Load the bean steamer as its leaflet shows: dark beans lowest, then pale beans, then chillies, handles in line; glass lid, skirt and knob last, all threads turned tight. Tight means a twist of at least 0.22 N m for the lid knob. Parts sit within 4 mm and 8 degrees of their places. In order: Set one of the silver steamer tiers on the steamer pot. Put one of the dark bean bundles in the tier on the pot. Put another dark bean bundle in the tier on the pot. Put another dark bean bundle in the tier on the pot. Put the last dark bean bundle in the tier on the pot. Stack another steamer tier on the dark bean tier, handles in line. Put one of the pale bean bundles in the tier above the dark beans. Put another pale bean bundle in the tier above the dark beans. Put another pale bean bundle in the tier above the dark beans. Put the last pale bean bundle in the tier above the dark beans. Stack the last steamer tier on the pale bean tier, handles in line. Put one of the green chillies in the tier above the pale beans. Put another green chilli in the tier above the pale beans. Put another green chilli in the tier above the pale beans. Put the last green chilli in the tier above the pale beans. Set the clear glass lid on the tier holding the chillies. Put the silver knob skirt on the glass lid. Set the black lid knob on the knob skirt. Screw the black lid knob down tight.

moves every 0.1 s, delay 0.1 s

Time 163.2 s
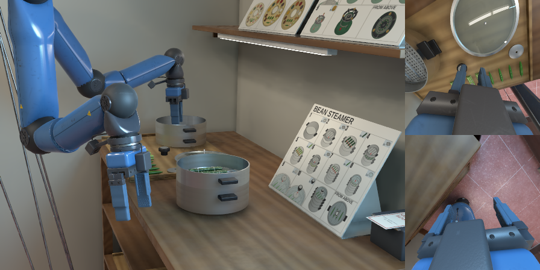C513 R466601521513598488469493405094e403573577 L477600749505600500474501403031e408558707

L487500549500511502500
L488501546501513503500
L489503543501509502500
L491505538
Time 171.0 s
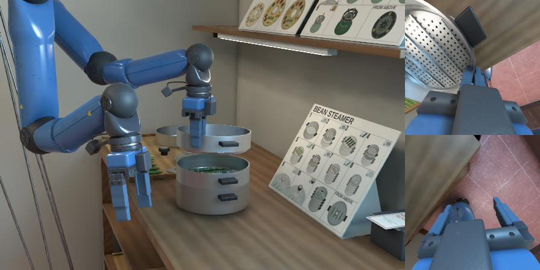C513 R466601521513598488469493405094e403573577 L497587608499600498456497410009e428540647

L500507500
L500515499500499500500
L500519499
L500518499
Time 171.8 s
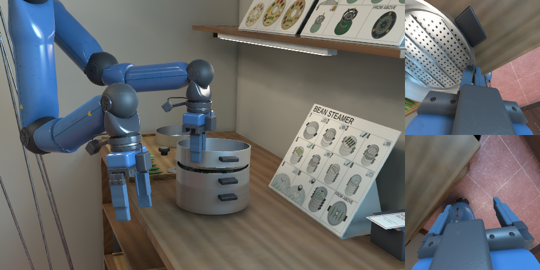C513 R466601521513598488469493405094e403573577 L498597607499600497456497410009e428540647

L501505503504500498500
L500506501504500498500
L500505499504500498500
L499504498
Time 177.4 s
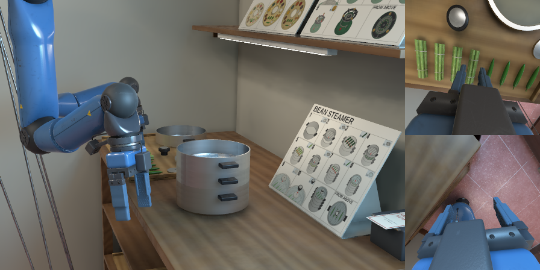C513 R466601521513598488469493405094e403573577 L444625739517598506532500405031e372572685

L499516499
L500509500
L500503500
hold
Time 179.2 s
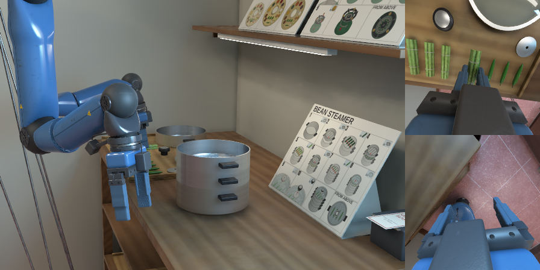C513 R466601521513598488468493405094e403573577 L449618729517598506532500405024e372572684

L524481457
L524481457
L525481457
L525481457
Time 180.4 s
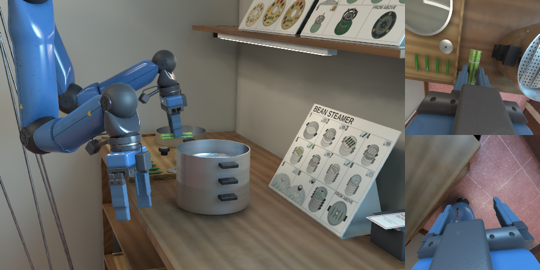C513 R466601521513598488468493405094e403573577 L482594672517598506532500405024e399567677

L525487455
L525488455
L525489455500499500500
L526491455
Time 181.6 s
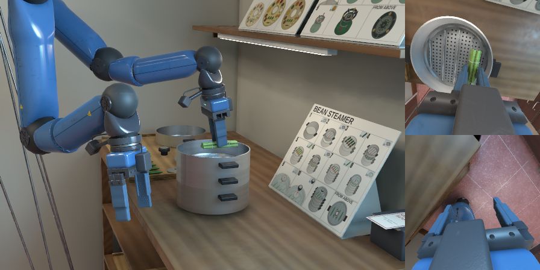C513 R466601521513598488468493405094e403573577 L513588617516599507533501406024e432536649

hold
hold
hold
L500500500
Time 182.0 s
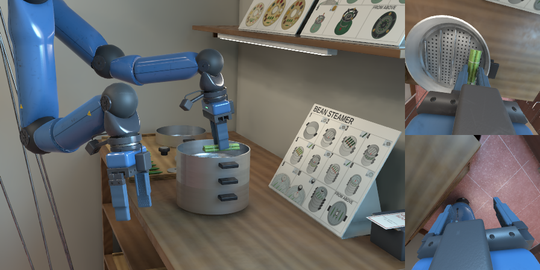C513 R466601521513598488469493405094e403573577 L514589616516598506533500406024e433535648

hold
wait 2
L500508500
L500517500
L499522500
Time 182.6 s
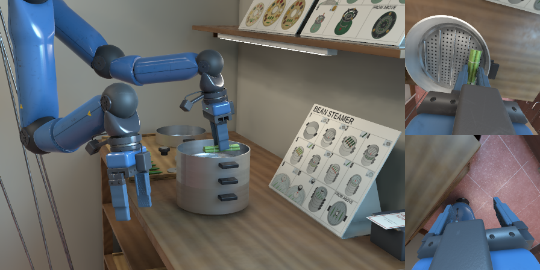C513 R466601521513598488469493405094e403573577 L514591616516598506533500406024e433535648

L500522500
L500520500
L500516500
L499509500
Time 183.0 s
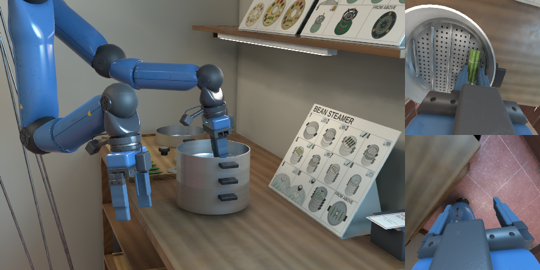C513 R466601521513598488469493405094e403573577 L514601616516598506533500406024e433534648

hold
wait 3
L500500500500500500507
hold
hold
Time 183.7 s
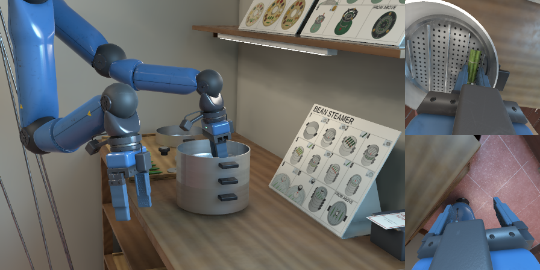C513 R466601521513598488469493405094e403573577 L514603616516598506533500405024e433534648

hold
hold
hold
L500494500
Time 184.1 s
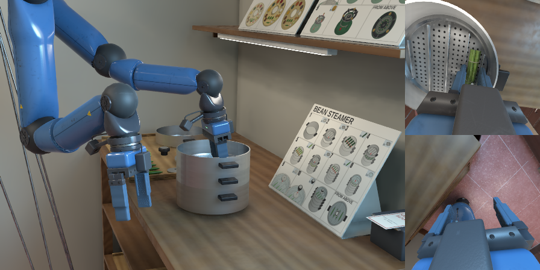C513 R466601521513598488469493405094e403573577 L514603616516598506533500406031e433534648

L500483500
L499474502
L498469504
L494473511
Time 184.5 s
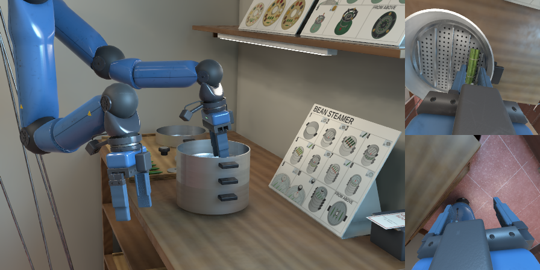C513 R466601521513598488469493405094e403573577 L514595617517598506533500405031e432536648

L487482523
L480492536
L476498545500500500500
L474502548
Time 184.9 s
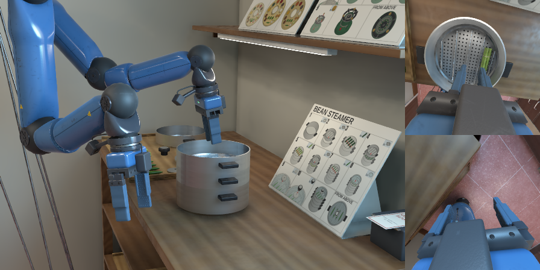C513 R466601521513598488469493405094e403573577 L507588628517598506533500405031e427545654

L473503550
L473505549
L473508549
L474509549
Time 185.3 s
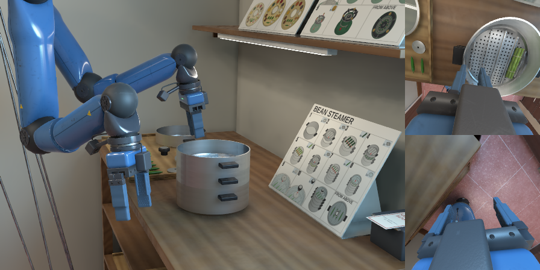C513 R466601521513598488469493405094e403573577 L496589649517598505532499405031e415557666

L474510548
L474511548
L474512548
L474513547
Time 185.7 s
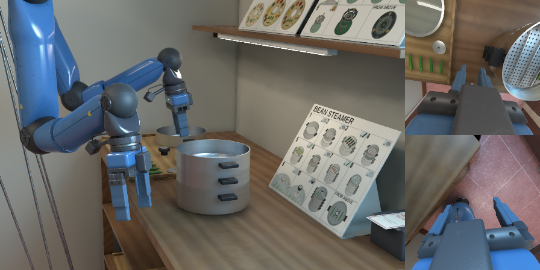C513 R466601521513598488469493405094e403573577 L484594671517598505532500405031e402565676

L475514546
L475514546
L475514546
L475515547
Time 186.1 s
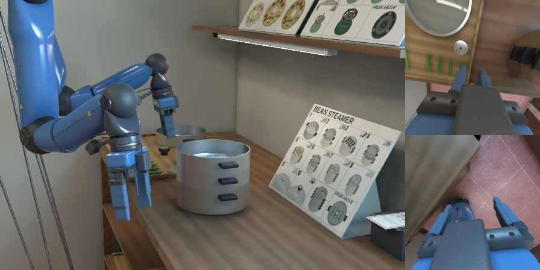C513 R466601521513598488469493405094e403573577 L472600691517598505532500405031e389570682

L474515547
L474515546
L475515546
L475515546
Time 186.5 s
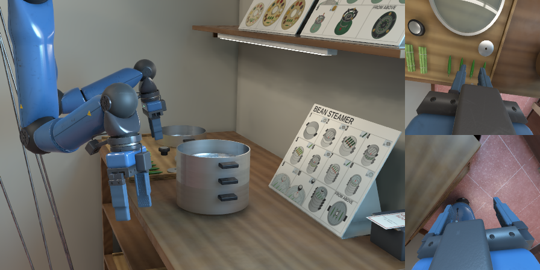C513 R466601521513598488469493405094e403573577 L461606712517598505532499405031e379572684

L475515546
L475515546
L475516545
L476517543
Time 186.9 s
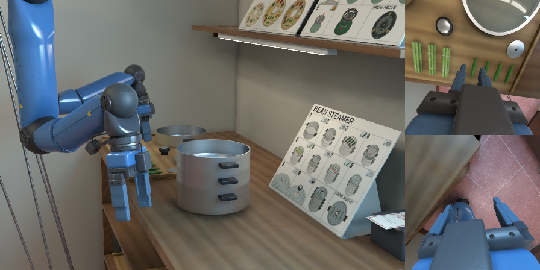C513 R466601521513598488469493405094e403573577 L448614734517598505532499405031e374572686

L479518539
L484518531
L490517520
L495513510
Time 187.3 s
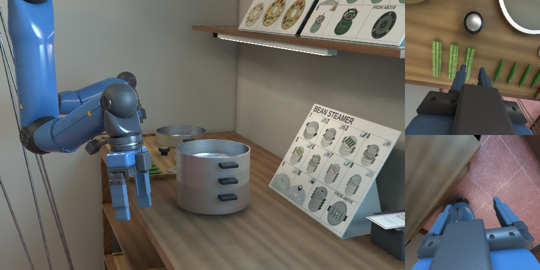C513 R466601521513598488469493405094e403573577 L441621747517598505533499405031e374572688

hold
L500501501
hold
hold
L500499500
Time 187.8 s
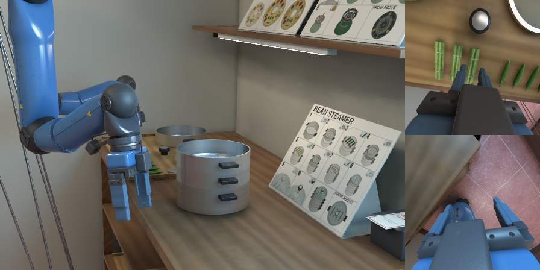C513 R466601521513598488469493405094e403573577 L440624749517598506533500405031e374572689

hold
hold
L500508500
L500516500
L500518500
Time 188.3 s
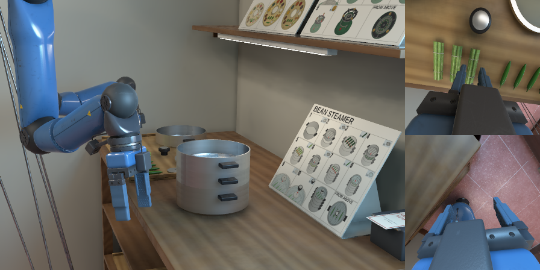C513 R466601521513598488469493405094e403573577 L440627749517598506533500405031e374572689

L500516500
L500509500
hold
L500500500
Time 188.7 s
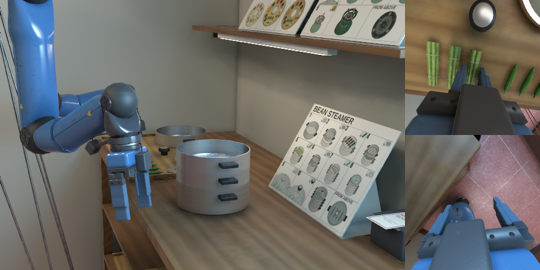C513 R466601521513598488469493405094e403573577 L440632749517598506533500405031e374572689

hold
hold
hold
L500499500500500500490
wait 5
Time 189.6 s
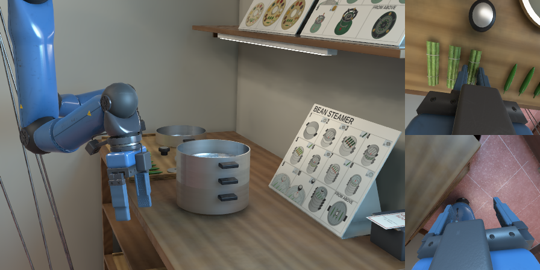C513 R466601521513598488469493405094e403573577 L440632749517598506533500405024e374572689

L500495500
L500484499
L503478494
L509478484
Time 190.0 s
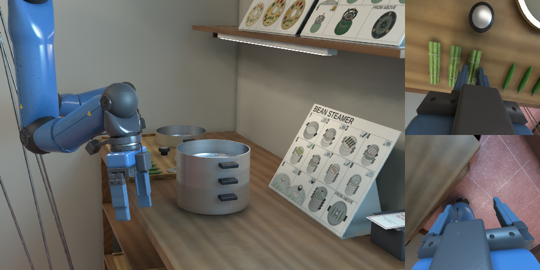C513 R466601521513598488469493405094e403573577 L441627748517598506533500405024e374572688

L514479475
L517481470
L520483465
L522484459
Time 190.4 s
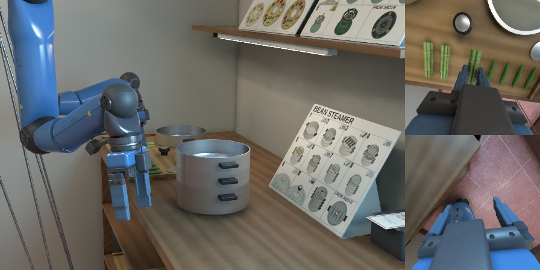C513 R466601521513598488468493405094e403573577 L446619739517598506533500405024e374572686

L524483457
L525483456
L525483456
L525484456
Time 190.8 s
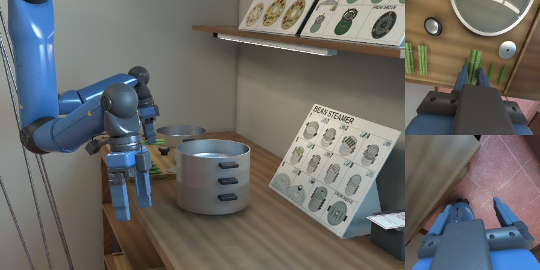C513 R466601521513598488468493405094e403573577 L457612721516598506533501405024e376572685

L525483456
L525483456
L526483456
L525483456
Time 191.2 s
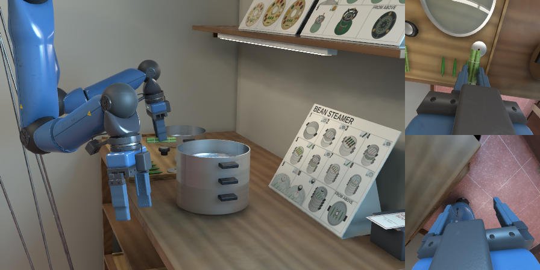C513 R466601521513598488468493405094e403573577 L469604699517598506533501405024e386571683

L524484456
L525484455
L525484455
L525484456
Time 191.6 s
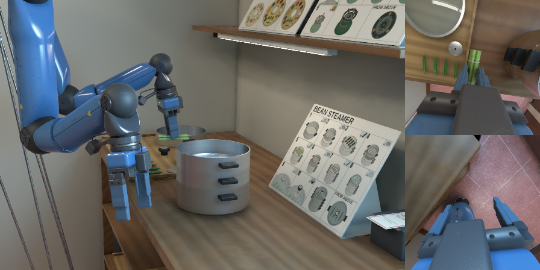C513 R466601521513598488468493405094e403573577 L480596679517598506533501405024e398567678

L525485456
L525486455
L525487455
L526488455
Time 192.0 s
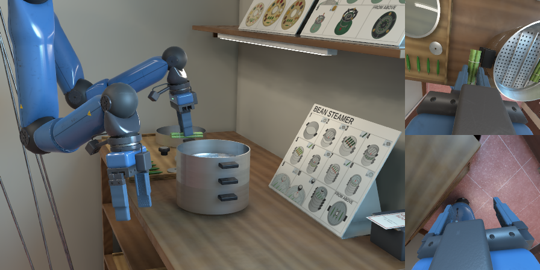C513 R466601521513598488468493405094e403573577 L492590659516598506533501405024e411561670

L525490455
L525492454
L525495455
L524499458
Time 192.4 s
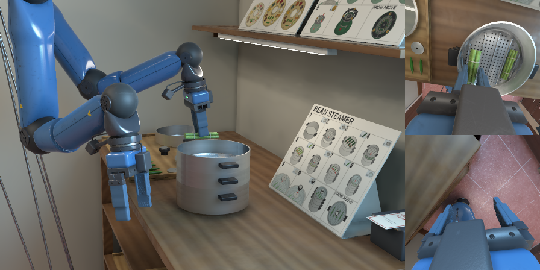C513 R466601521513598488468493405094e403573577 L502587642516598506533501405024e420553663

L519504466
L512509478
L506509489
L503505497
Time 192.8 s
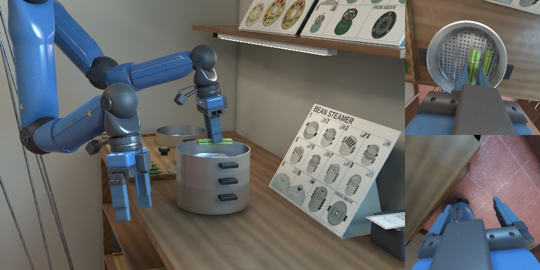C513 R466601521513598488468493405094e403573577 L510588627516598506533501405024e428543654

L500501500
L500500501500499500500
hold
L500499500
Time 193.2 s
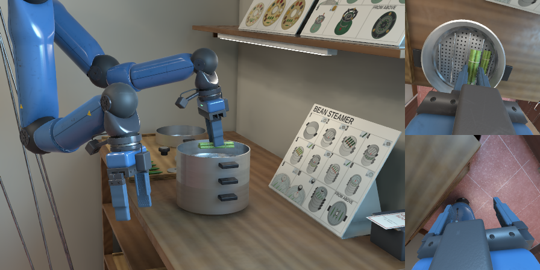C513 R466601521513598488469493405094e403573577 L511590626516598506533500406024e429543654

hold
hold
hold
L499509501
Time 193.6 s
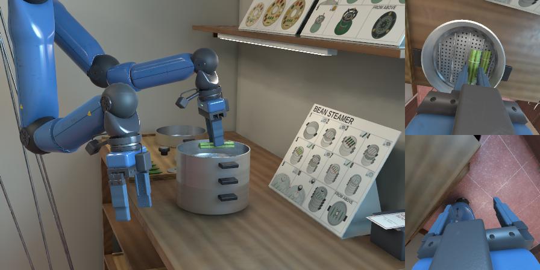C513 R466601521513598488468493405094e403573577 L511590626516598506533500406024e429543654

L499517501500501500500
L499521500
L500521500
L499520500
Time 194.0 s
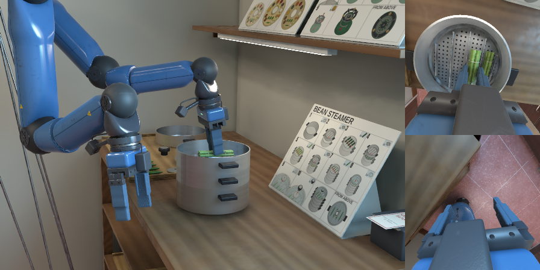C513 R466601521513598488469493405094e403573577 L511598626516598506533501405024e428544654

L499516500
L500509500
L500502500
hold
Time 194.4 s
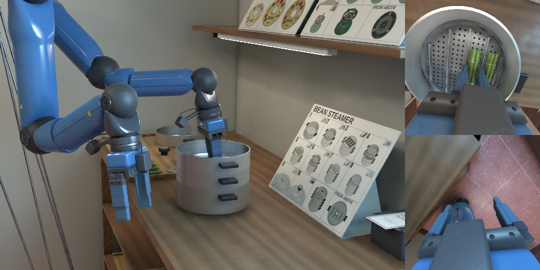C513 R466601521513598488469493405094e403573577 L511603626516598506533500405024e428544654

hold
hold
L500499500499500500507
hold
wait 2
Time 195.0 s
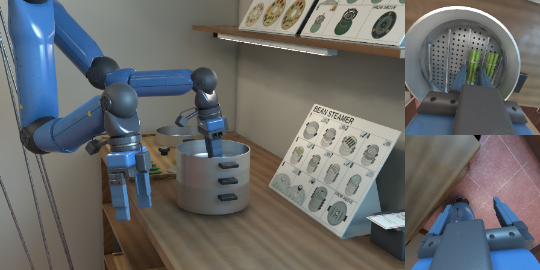C513 R466601521513598488469493405094e403573577 L511603626516599505533500405031e427544655

L500494500
L500484500
L499474501
L498468503
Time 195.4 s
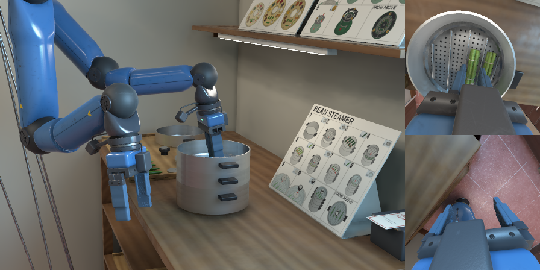C513 R466601521513598488469493405094e403573577 L511598626516599505533500405031e427544655

L494472512
L487482526
L479493538
L475499545
